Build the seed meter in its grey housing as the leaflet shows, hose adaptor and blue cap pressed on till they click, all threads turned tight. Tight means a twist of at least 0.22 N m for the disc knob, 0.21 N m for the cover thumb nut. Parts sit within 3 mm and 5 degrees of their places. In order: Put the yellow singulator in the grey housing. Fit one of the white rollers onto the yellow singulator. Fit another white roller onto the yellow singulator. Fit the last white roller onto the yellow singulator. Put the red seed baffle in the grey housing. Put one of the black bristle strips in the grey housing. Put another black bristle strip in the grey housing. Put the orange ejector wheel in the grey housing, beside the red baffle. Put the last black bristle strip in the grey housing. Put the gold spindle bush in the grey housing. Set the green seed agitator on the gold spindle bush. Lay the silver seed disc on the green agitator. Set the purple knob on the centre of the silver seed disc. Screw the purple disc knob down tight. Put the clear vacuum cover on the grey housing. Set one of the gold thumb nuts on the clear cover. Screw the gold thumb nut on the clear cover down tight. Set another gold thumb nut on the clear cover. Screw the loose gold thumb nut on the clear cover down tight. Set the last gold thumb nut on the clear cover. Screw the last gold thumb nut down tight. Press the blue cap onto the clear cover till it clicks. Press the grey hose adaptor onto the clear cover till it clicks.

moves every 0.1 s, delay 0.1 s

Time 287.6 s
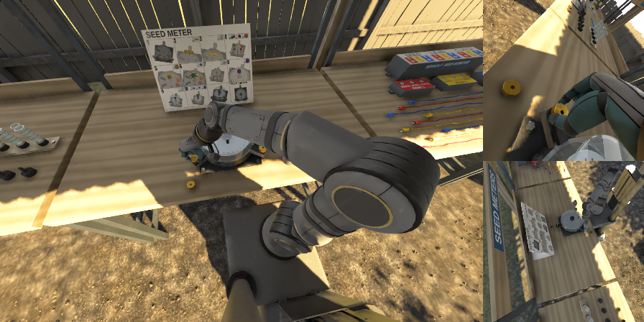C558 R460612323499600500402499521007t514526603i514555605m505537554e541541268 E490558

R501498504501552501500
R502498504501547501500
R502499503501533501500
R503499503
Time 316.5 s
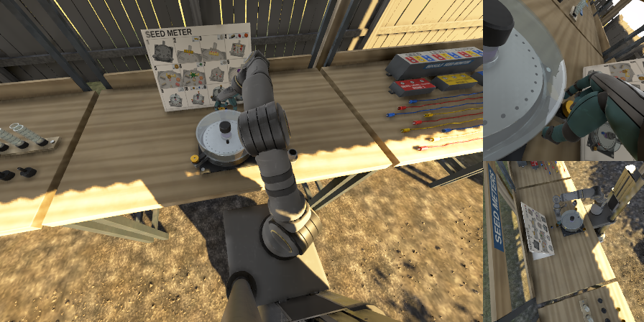C558 R485612382497600500400497509037t513507604i513575605m505537562e511557305 E490558

R513500528
R518501521i498492500
R518500509i498489501
R510500492i499490500
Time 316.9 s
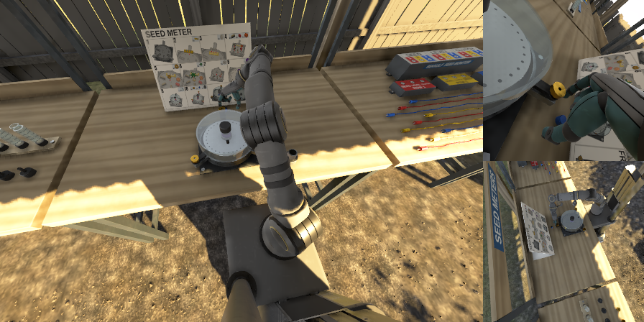C558 R490612389497600500400497509035t513507604i512572605m505537562e513562312 E490558

R498499480i500498500
R490500473i501501500e493482475
R486500470i502505500
R481501477i501511501
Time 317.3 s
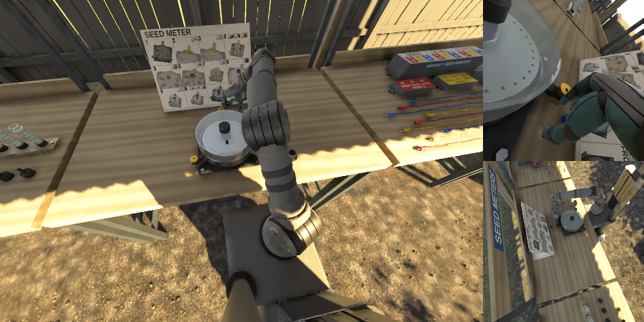C558 R489612383497600501401497510029t513507604i512560605m505537562e512558307 E490558

R481501490i501516501
R492501509
R503499520i500501500
R511500527i499498500
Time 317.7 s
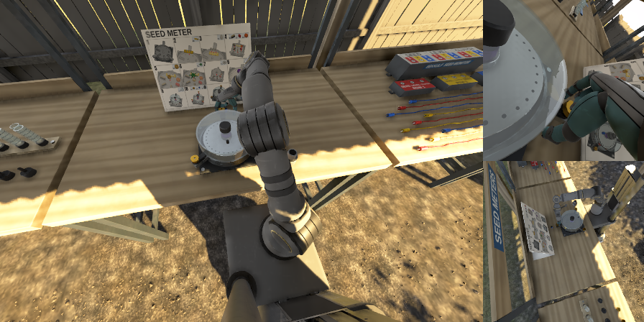C558 R485612381497600501400497509036t513507604i513575606m505537562e511556303 E490558

R514500528i499497500
R517501521i498492500
R518500509i499488500
R509500492i500490500
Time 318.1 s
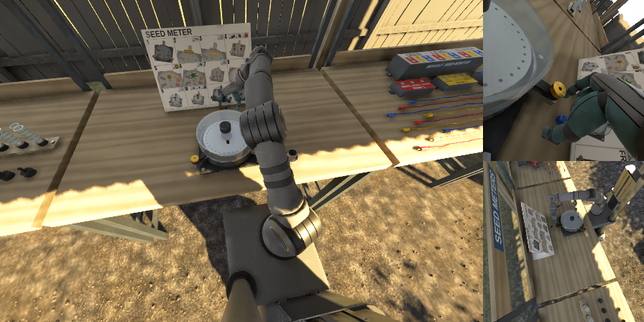C558 R489612389497600500400497508035t513507604i512572605m505537562e512562312 E490558

R499499481i500498500
R490499473i500502500
R486500470
R480501476i502511501e493489481
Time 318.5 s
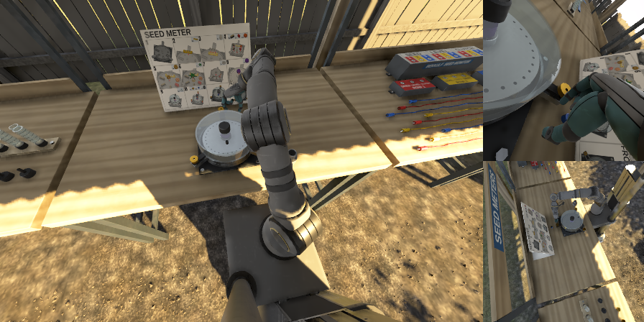C558 R489612383497600501401497510029t513507604i512560604m505537562e512558307 E490558

R480501489i501516501
R487500499i501512500
Ri500501500
R499500500i499497500
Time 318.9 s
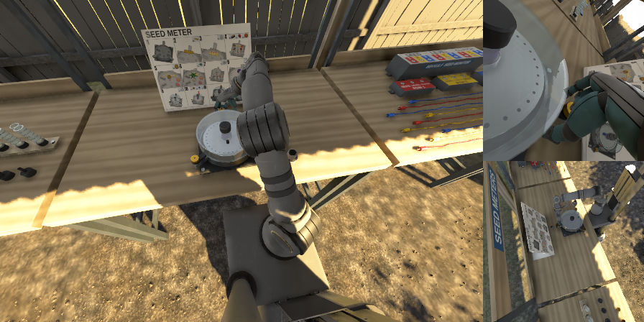C558 R484612379497600500400497509037t513507604i514575605m505537562e511555303 E490558

hold
hold
R496499506t500506501i500496500
R492499511500497500500i500496500
R488499516500485500500i500496500
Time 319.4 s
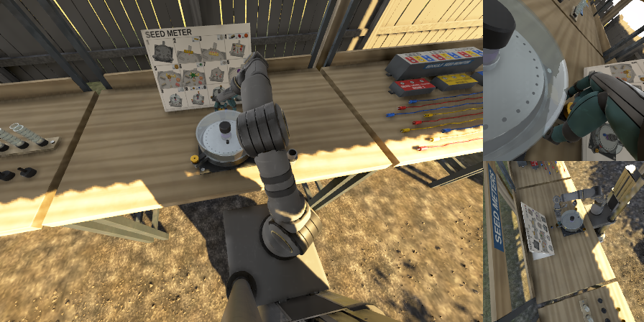C558 R483612380497600500400497509032t513509604i513570606m505537562e510557304 E490558

R489499516500474500500t500503500i500496500
R493500511500476500500t500503500i500495500
R498500506500486500500t500500499i500499500
Rt500506499i500493499
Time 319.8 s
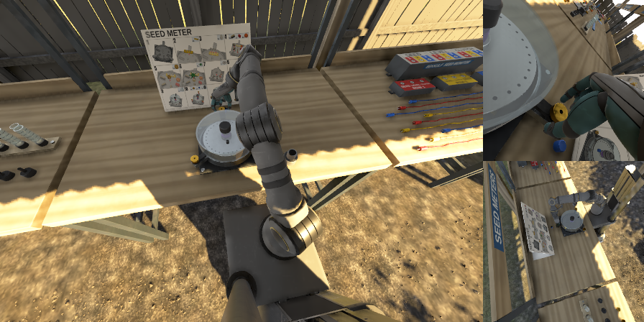C558 R480612385498600500401498486025t513513605i513566606m505537562e510565313 E490558

R501499500t500502500i500498500
Rt500506499i501493499
Rt500499500i500501500
hold
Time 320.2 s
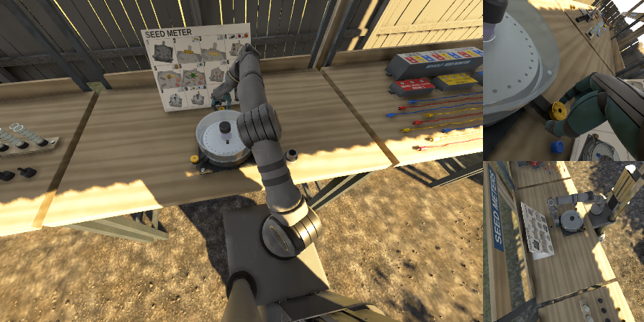C558 R479612385498600500402498482018t513518604i513560605m505537562e510566315 E490558

R501499500500497501500
R501499500500490501500
R501499500500488501500t500504500i500496500
R500499500500491500500
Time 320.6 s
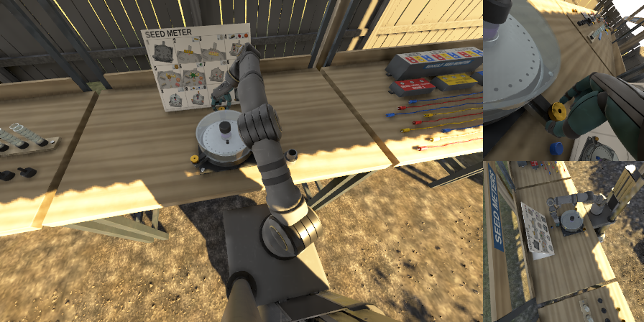C558 R479612385497600500403497476021t513516604i513563605m505537562e511567316 E490558

Ri500496500
Rt500504500i500496500
Rt500500501i500496500
Rt500498500i500496500
Rt501508498i501492498
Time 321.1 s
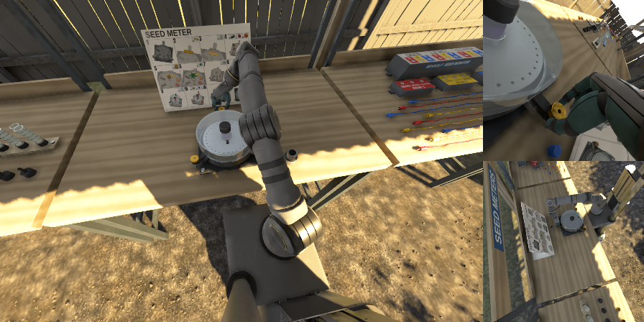C558 R479612385497600499404497471016t513519605i513557605m505537562e511569318 E490558

Rt503527491i504475490m500500498
Rt505540481i507464479m500500497
Rt505539480i506464478
R501499500500507500500t505533485i505468483m500500497
R501499500500519500500t504526490i503475489
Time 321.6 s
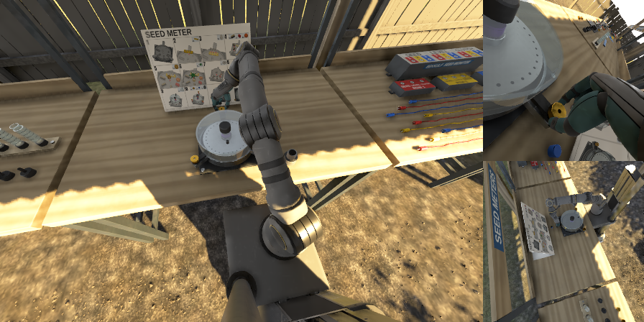C558 R479612385497600499404497471011t512522604i514554605m506537559e511569318 E490558

R500499500500536500500t504521493i503479492m500500497e490469466
R500499500500551500500
R500499499500560500500t504524491i501477490m500500497
R500500498500565500500t507529489i500473487e492467443
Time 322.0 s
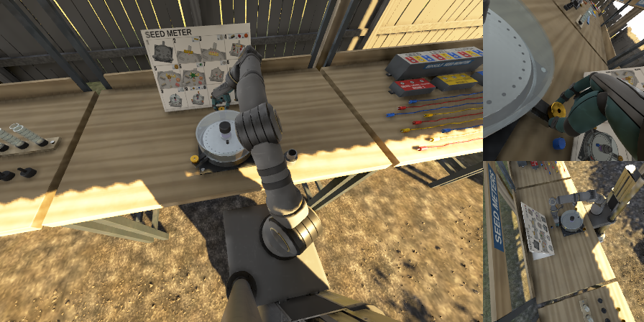C558 R479612385497600500401497515011t510522604i519554605m506537556e508557304 E490558

R500500498500566500500t509533485i499469483m500500498
R500500499499566500500t511536482i501466480m500501498
R501501500499566500500t511540478i506462476e467503457
R501501500500566500500t511543474i508460472
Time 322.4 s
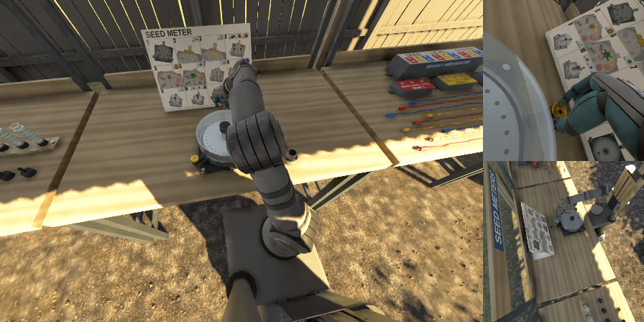C558 R479612385498600501440498580011t511523604i514555605m506538553e503551287 E490558

R501500499501566499500
R499499500501566499500t506541475
R498499500501566499500t503540476i510458472e441568499
R498499501501566499500
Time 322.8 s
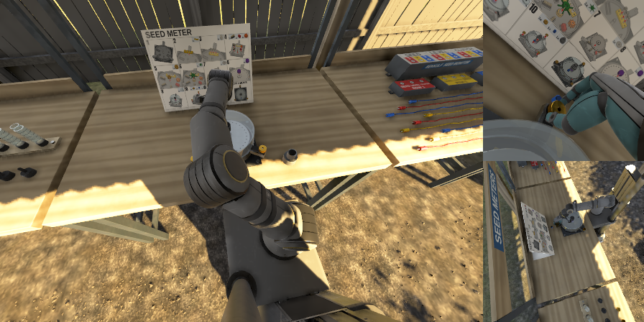C558 R480612385499600501513499599009t519525603i512556605m506538553e482567280 E490558

R498499501501562499500
R499499501500554499500
R500499501500539499500
hold
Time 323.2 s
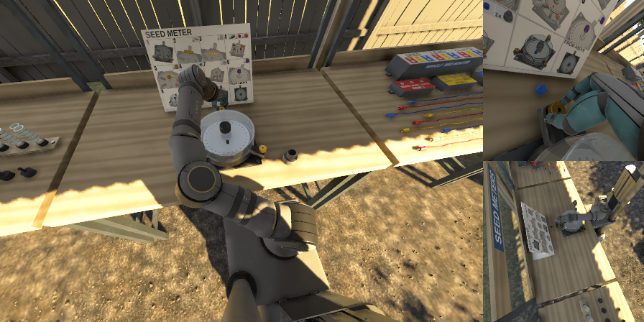C558 R480612385501600502570498572010t518525604i512556605m506538553e476581287 E490558

R500499501500508499500t501540476
R500499501500502500500
hold
hold
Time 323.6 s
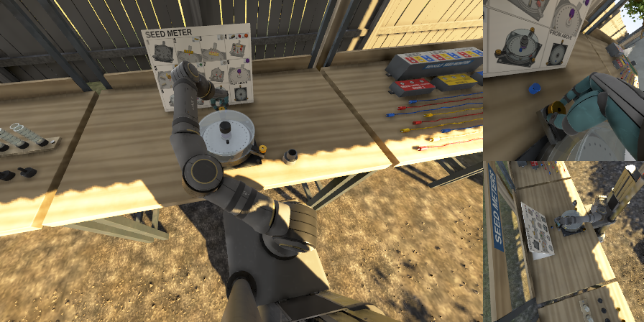C558 R479612385502600502582497557010t517525604i512556605m506538553e477583292 E490558

R501499501500513500500
R500499501500525500500
R500499502499536500500t502540476i510457471
R501499501499536500500
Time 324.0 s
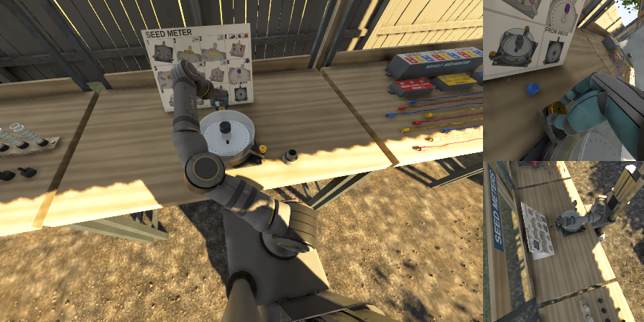C558 R479612385502600502591498542010t515525604i512556605m506538553e480585300 E490558

R502499500499526500500
R502499499500514500500
hold
hold
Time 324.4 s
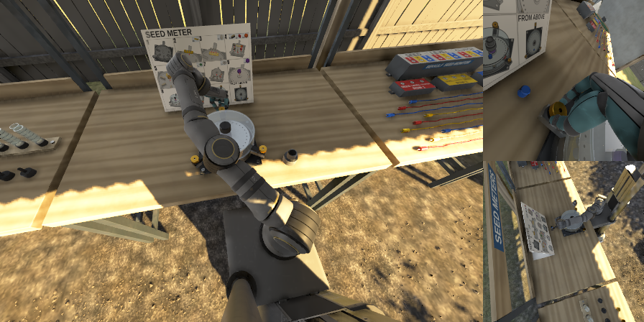C558 R479612385502600501599498515010t512525603i513556605m506538553e487587310 E490558

hold
Rt502522492i504474490
Rt500501500i500499500
Rt500499500i500501500
Rt500500499i499502500
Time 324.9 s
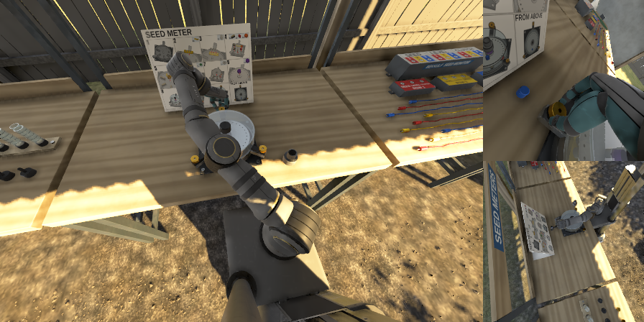C558 R479612385502600501599498514012t512522604i513557605m506538553e487587311 E490558

Rt500500499i500502500
Rt500499500i500502500
Rt500492500i500507500m500499503
Rt501491501m500500505
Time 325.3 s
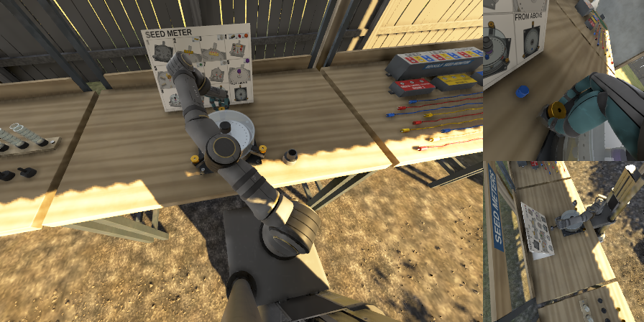C558 R479612385502600500599498514016t512521604i513560605m506538553e487587311 E490558

Rt501495501i500503500m500500505
Ri500499500m500500505
R501499501500493500500t500501500m500499504
R500499501500479500500m500499504e477499469
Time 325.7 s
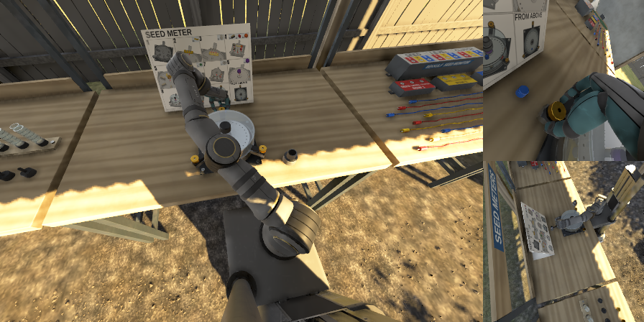C558 R479612385502600500599498515024t513514605i513564605m506537559e487587311 E490558

R500499500500462500500
R501499499500445500500
R502499499500433500500
R503500499501427499500e499458439
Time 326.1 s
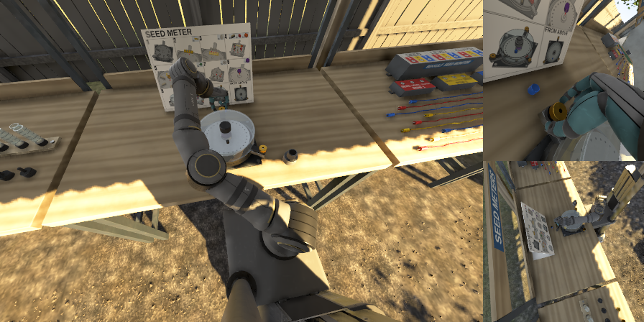C558 R479612385501600501575499566022t513515604i513563605m506537562e477581290 E490558

R502501499501426499500
R502501499502426500500
R502502500500427500500
R502501500500426500500e573440522
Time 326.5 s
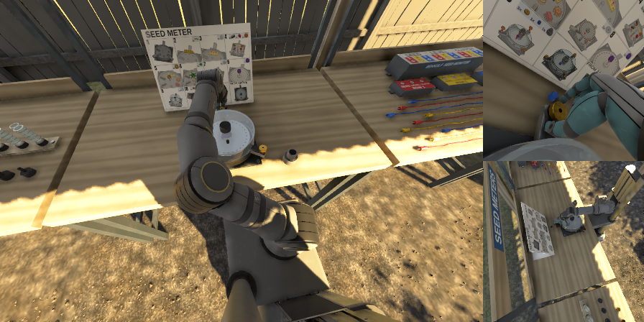C558 R479612385499600501497499600021t514517604i513563605m506537562e489560280 E490558

R502499500501426500500
R502497499502425501500t497497500
R501497501502425502500t497496500e529507550
R501497502501425502500
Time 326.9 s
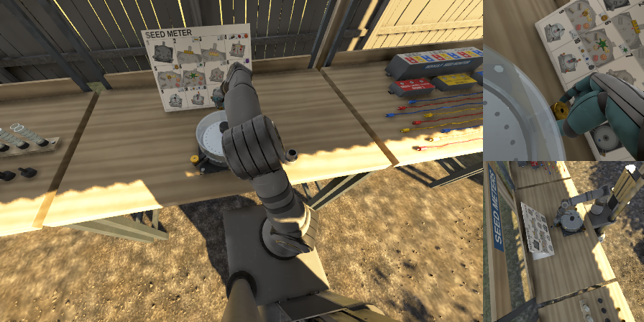C558 R479612385499600501421499562022t513516604i513563605m506537562e507552294 E490558

R501499502500430502500t500499500
R502500501499439502500
R503501500499455501500
R503501500499474501500t500501500
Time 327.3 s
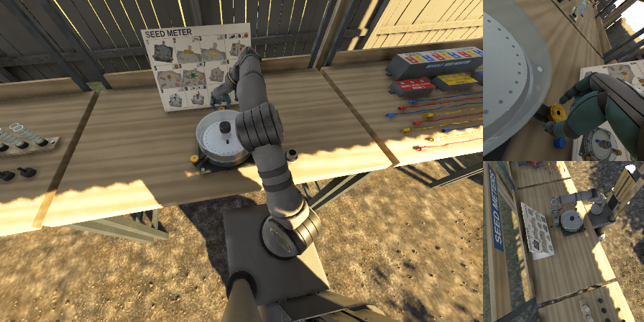C558 R479612385497600500400497492023t513515604i513563605m506537562e510563312 E490558

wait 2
R501500500500500500500
hold
R501499500500502500500
R502499500500505499500
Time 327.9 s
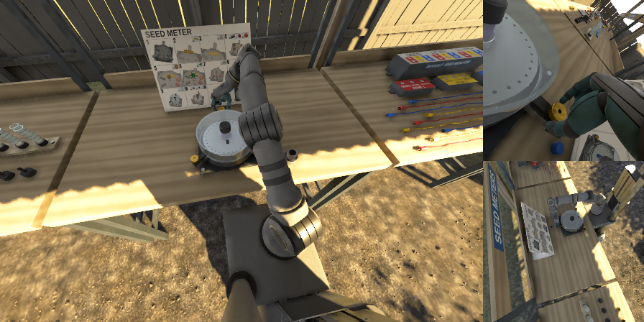C558 R479612385497600499402497482022t513515604i513563605m506537562e511566315 E490558

R502499500500507499500t500505500i500495500
hold
R501500500500503500500i500495500
Rt500504500i500495500
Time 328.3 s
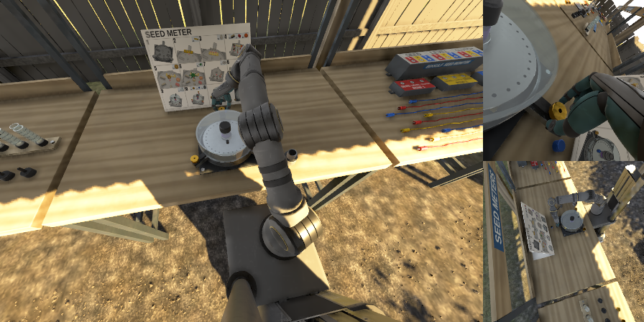C558 R480612385498600499401498488017t513519604i513560605m506537562e511564313 E490558

Ri500495500
Rt500504500i499500500
Rt501506499i501492498
Rt502525491i504474489m500500498
Rt505539480i508460477m500500497
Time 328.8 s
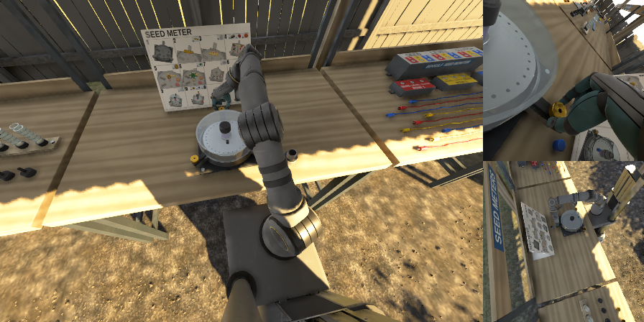C558 R480612385497600500401497489012t513522604i513557605m506537562e511564313 E490558

Rt506543474i507458471
R500499500500504500500t507542474i506458471m500500497
R500499500500513500500t508542474m500500497e494491487
R500499500500525500500
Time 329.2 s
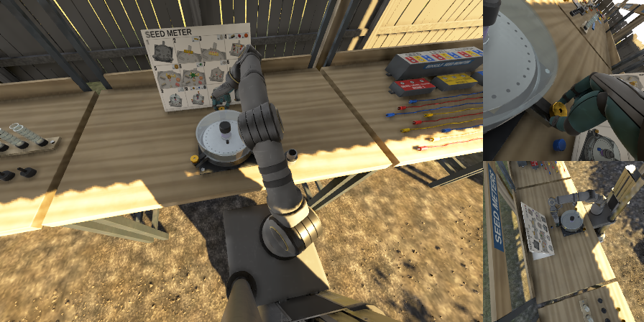C558 R480612385498600500400498494009t511525604i514556605m506537558e510563312 E490558

R500499500500536500500m500500497
R500499501501541500500
R500499501501538500500
R500499501501529500500t511541474m500500498
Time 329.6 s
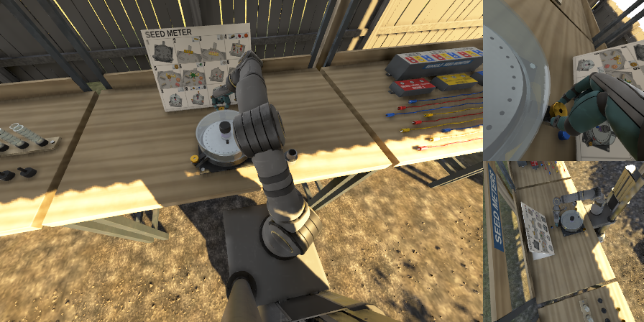C558 R480612385498600501405498531009t509525604i514556605m506537555e509557304 E490558

R501499502500517500500
R501499502500508500500
Rt514542474m500501499
hold
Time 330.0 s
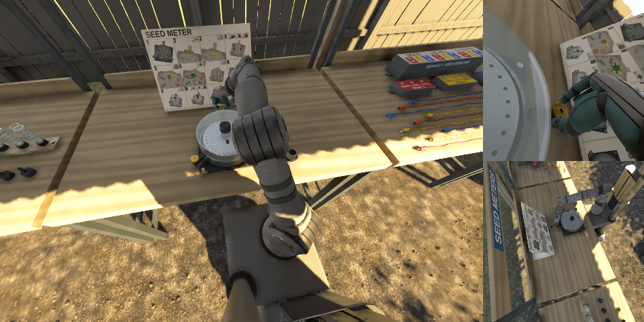C558 R479612384498600501413498549009t507525603i515556605m506537554e509553297 E490558

hold
R501499502500515500500e495496488
R501499502500528500500t514542473i508458472
R501499502501527500500
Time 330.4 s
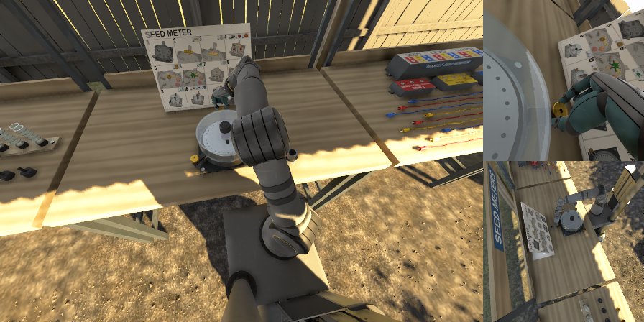C558 R479612385498600501420498560009t508525604i515556605m506538553e508552294 E490558

R501499502501516500500
Rt516542473
hold
hold
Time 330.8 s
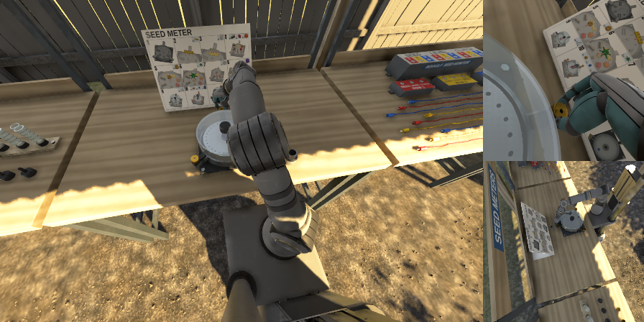C558 R479612385498600502429497570009t507525603i515556605m506538553e507551291 E490558

hold
Rt517542472
hold
hold
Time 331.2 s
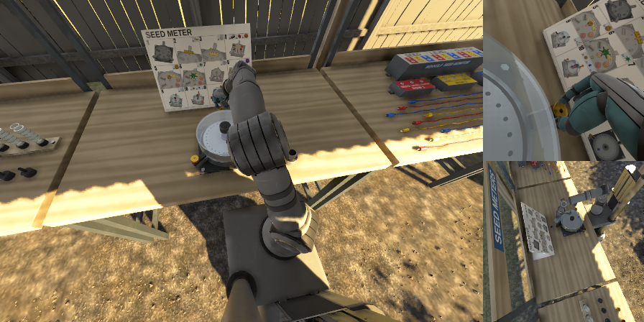C558 R479612385498600502429497570010t508525604i515556605m506538553e507551291 E490558

hold
R501499502500516500500
R501499501500529500500t516543472i509459473
R501499501500528500500
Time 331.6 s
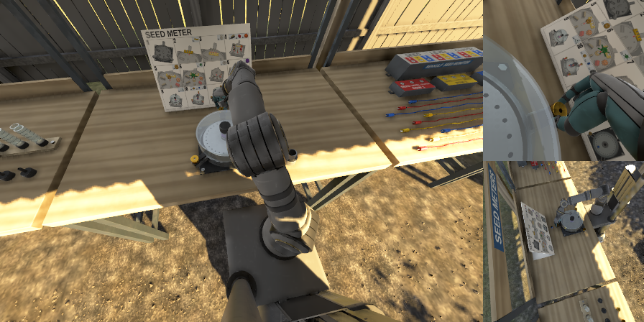C558 R479612385499600502434498575010t510524604i515556605m506538553e507551291 E490558

hold
R502499502
Rt496523483i510460472
R509498497500501500500t493499505i509466475
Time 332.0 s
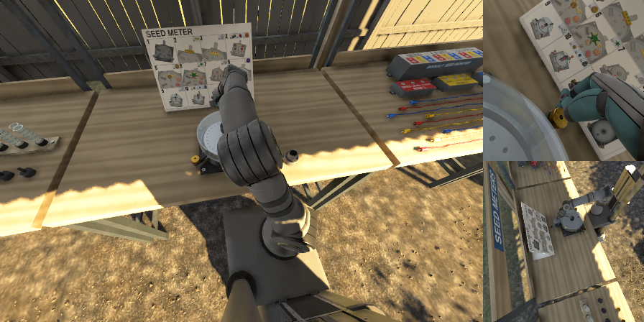C558 R478612385499600502450497586000t525562582i514545602m506538553e505551286 E490558

Rt493494509i508467475
Rt493495507
Rt493497504
Rt494498503
R502498498500500500500
